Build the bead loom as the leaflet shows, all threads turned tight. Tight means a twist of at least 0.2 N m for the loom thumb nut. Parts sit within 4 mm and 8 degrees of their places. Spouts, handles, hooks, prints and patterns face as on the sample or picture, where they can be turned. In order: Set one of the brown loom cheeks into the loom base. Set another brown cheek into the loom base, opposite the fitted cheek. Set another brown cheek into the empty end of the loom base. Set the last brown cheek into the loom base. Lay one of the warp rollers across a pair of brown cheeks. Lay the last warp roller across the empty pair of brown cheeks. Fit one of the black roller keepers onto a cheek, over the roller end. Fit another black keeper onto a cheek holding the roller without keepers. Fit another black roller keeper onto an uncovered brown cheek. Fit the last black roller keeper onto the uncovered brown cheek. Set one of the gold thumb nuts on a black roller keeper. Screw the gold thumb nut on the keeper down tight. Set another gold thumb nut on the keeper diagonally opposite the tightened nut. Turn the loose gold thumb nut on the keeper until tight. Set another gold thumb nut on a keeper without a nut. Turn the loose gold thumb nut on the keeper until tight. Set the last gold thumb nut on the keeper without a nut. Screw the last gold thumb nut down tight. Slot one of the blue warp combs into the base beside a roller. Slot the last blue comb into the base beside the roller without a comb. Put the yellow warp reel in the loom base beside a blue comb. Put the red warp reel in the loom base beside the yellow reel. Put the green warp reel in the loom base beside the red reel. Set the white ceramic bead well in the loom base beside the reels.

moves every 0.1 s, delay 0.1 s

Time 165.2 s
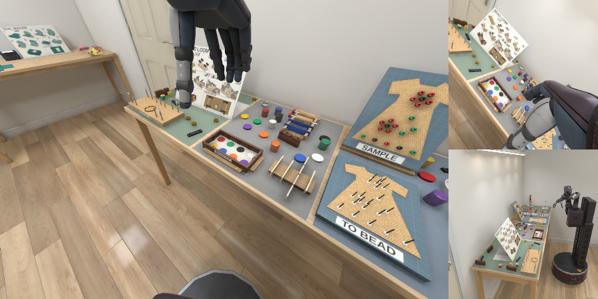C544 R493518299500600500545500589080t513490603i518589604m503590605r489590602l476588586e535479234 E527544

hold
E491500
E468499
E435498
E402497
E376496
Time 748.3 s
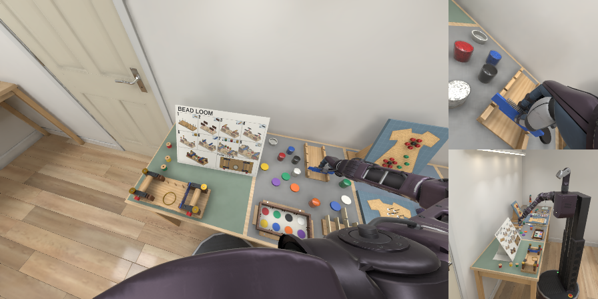C555 R613655330500600500524500597000t512533604i520544606m505545606r492534550l482533545e610564260 E492555

R467479493500487500500
R455486491500482500500
R446491489500479500500i498491496r500501499l500501499
R442493488500477500500
R440494488500476500500
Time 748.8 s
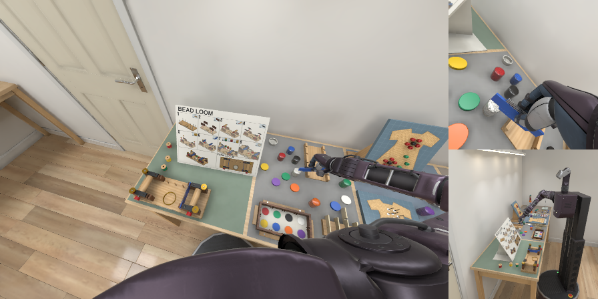C555 R591648326501600500493500600000t512533604i520544606m505544606r492535548l482535543e612558258 E492555

R440494488500476501500
R440494488500476501500r499501499
R440494488500476501500
R440494488500476500500
R440494489500477500500
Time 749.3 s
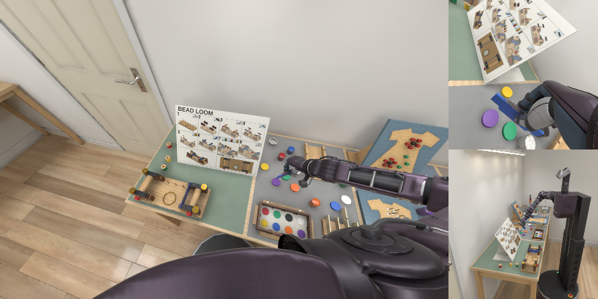C555 R562645320500600501453500588000t512533604i520544606m505544606r491536547l482535543e610562261 E492555

R440494488499477500500
R440494488499476500500e489517521
R441494488500476500500e486518524
R441494489500476501500e484518526
R444494489500478501500e481518527
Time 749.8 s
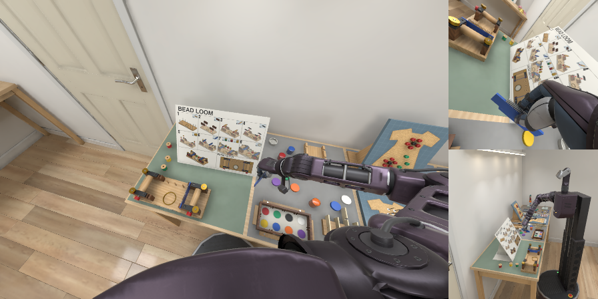C555 R535642315500600500424500565000t512533604i520544606m505544606r491536547l482535543e606569269 E492555

R450494490500480500500
R462496492500485500500
R475497495500490500500
R488499498
hold
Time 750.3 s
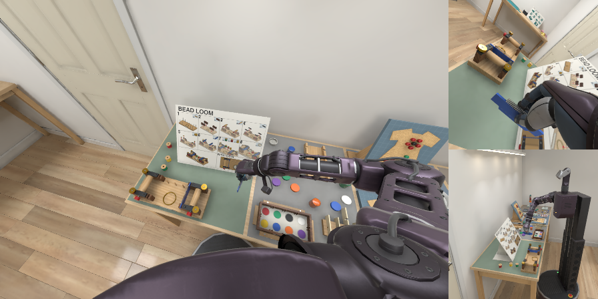C555 R516640311500600501409500542000t512533604i520544606m505544606r491536547l482535543e597577280 E492555

hold
hold
B500503501
B502510503
R498499499 B504521506
B506532510
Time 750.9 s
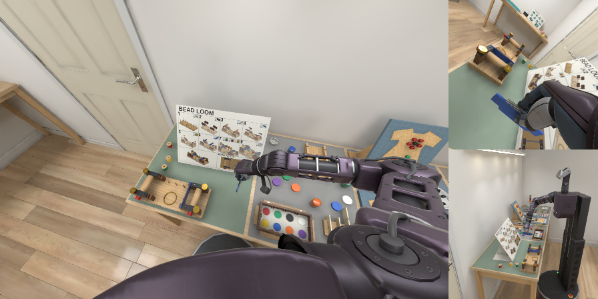C555 R515640311500600500410499543000t512533604i520544606m505544606r491536547l482535543e593577281 E492555

B508543513
B509551516
B510557518
B511561519
B511564519
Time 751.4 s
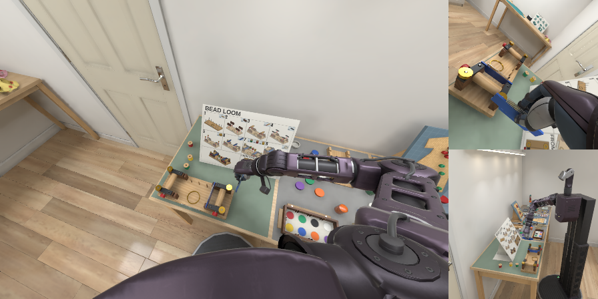C555 R515640311500600500410500543000t512533604i520544606m505544606r491536547l482535543e593577281 E492555

B511565520
Rt501515495r500501500 B511563520
B510559519
B509554517
B508546514
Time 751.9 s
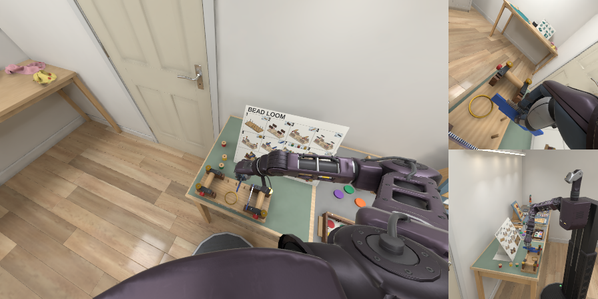C555 R516640311500600500410500543000t512532605i520544605m505544606r491536547l482535543e594577281 E492555

B507537511
B506528509
B504517506
hold
hold
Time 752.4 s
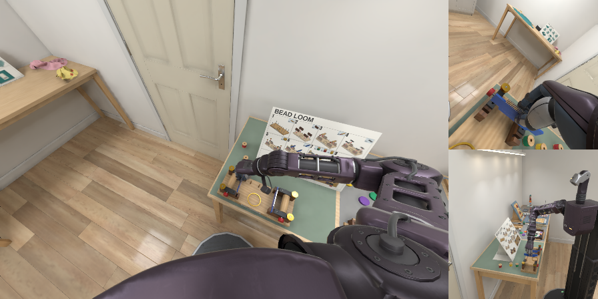C555 R516640311500600500410500543000t512532605i520544605m505545606r491536547l482535543e599577280 E492555

B500500500
R501501499501501501500
R499502499502502501500
R501506498503502502500
R504511498503502502500
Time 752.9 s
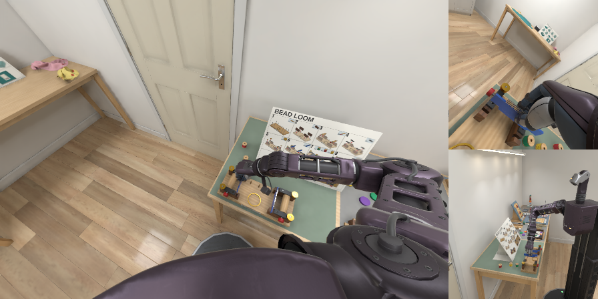C555 R516641311499600502410498544000t512532605i520544605m505545606r491536547l482535543e598578279 E492555

R504515498503502502500
R502516498
R500513499501501501500
R499509500
hold
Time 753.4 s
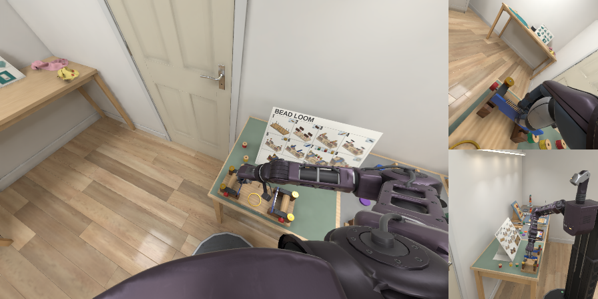C555 R518648311496600505412494546000t511532605i520544605m505545606r491536547l482535543e598581276 E492555

hold
hold
R499501500
R498501500501500499500
R497503500
R497505500
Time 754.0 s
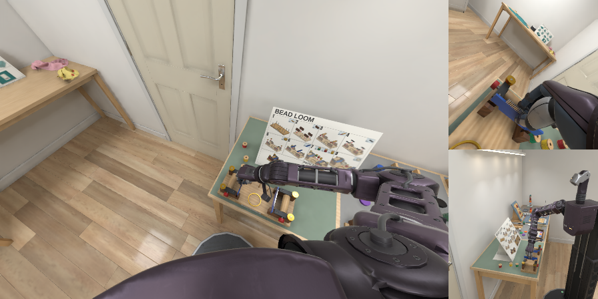C555 R517649311496600506412494546000t512532605i520544605m505545606r491536547l482535543e597582276 E492555

R498507500500501500500
R499505499
R499503499
hold
R499500500
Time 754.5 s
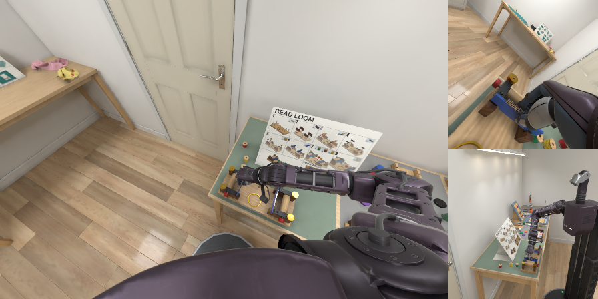C555 R517651311496600506412494547000t512532605i520544605m505545606r491536547l482535543e597583276 E492555

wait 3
R499501500
R499503500
R499504499499499500500
R499504499
R499504500
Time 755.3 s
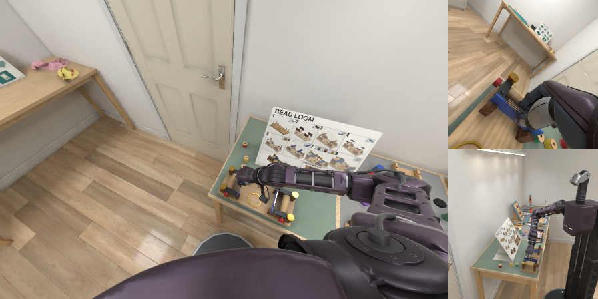C555 R517653311496600506412494546000t512532605i520544605m505544606r491536547l482535543e596584276 E492555

R499505500
R499505499
R499505499t503515494i498491496
R499504500
R499503500
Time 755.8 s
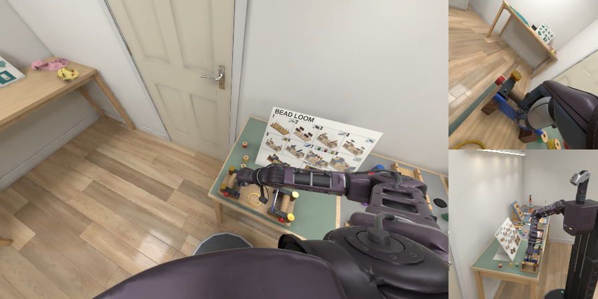C555 R517655311496600505412494546000t512532605i520543605m505544606r491536547l482535543e595585276 E492555

R499502499
hold
R500501500
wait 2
R499500500t501512496i497493497m500494497
R499499500t500504499i499498499m500498499
Rt500499500i500501500m500501500
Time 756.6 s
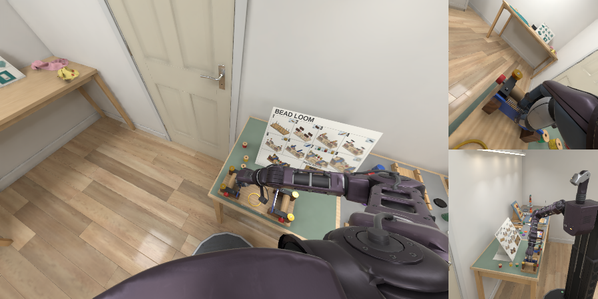C555 R517656311496600505412494546000t512532605i520544605m505544606r491536547l482535543e595585276 E492555

R499498499t500497500i501503500m500503500
R499494499t500495500i501505500m500505500
R499490499t501484499i501518499m500517499r500498502l500499503
R499482500t501484500i500517500m500518500r500499502
R500475502500501500500t501488500i499514500m500513500r500498505l501498505
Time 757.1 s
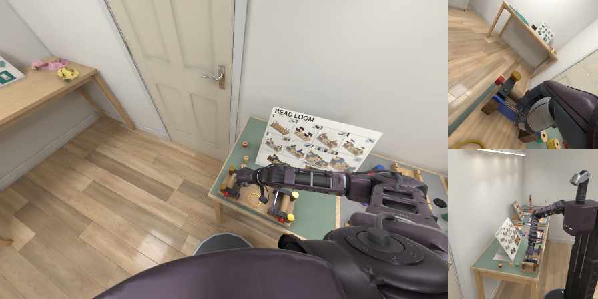C555 R517653311496600505412494546021t512522605i522555605m505556605r491535548l482534544e596583276 E492555

R502473510500504499500t500495500r500499503l500500503
R504477519499507499500t500499500i499502500l500500503
R507484534498511500500r500500502
R509492545498514500500
R512497554498517499500
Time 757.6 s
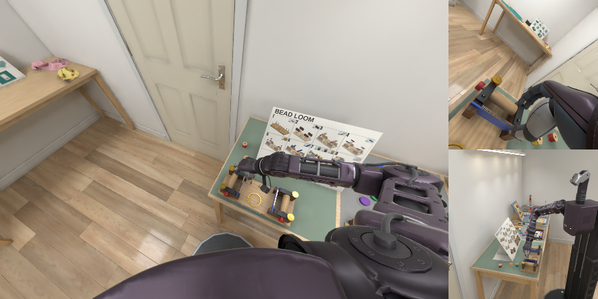C555 R519642321497600504418496556038t513514605i520565605m505565606r491534553l482534549e597579280 E492555

R513499557498519499500r500500502l501500501
R512501556498518499500e484501520
R511506550498516499500
R508514538499513499500r500500501l500499501
R506522525500509499500
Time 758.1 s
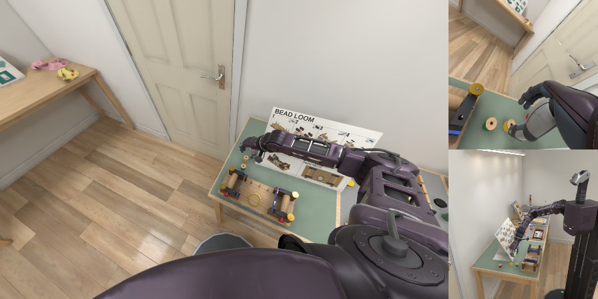C555 R526644347499600500437500578038t513514605i520565605m505565606r492534555l482534550e589580288 E492555

R503529512500505499500
R501531504
R499525499
R499517499
R499508499
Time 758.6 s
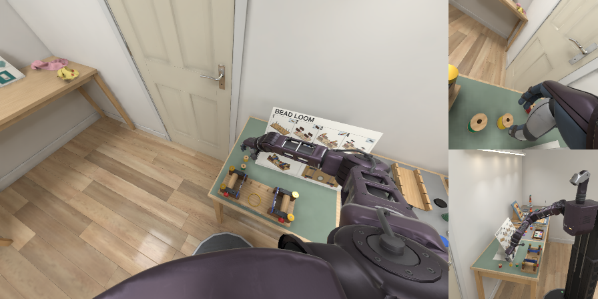C555 R527657352500600499443501582038t513514605i520565605m505565606r492534555l482533550e583587289 E492555

hold
hold
hold
hold
R499503499
R499506499
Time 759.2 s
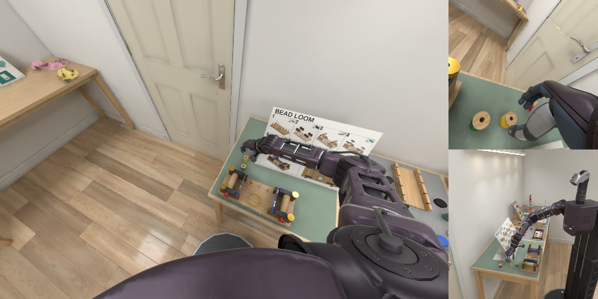C555 R527658352500600500443500582038t513514605i520565605m505565606r492534555l482533550e583587289 E492555

R499512499
R499516500
R499518499
R499515499
R499510499
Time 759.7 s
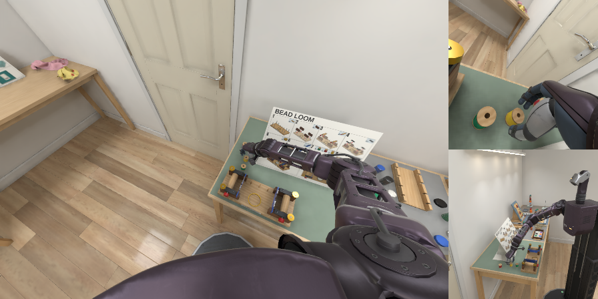C555 R527666352500600500443500582038t513514605i520565605m505565606r492534555l482533550e580591289 E492555

R499505499
R500502499
hold
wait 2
Rt500505500i500495500m500494500
hold
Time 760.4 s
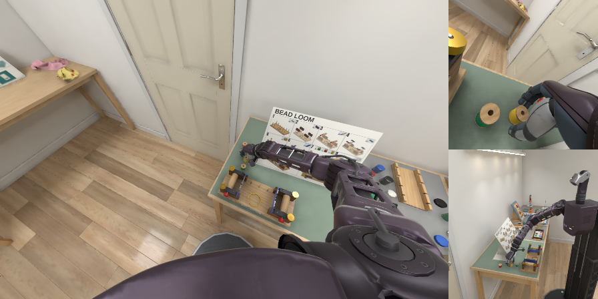C555 R527667352500600500443500582037t513514605i520564605m505565606r492534555l482533550e579591289 E492555

Rt500505500i500495500m500494500
Rt500505500i500495500m500494500
Rt500505500i500495500m500494500
Rt500505500i500495500m500494500
Rt500503500i500495500
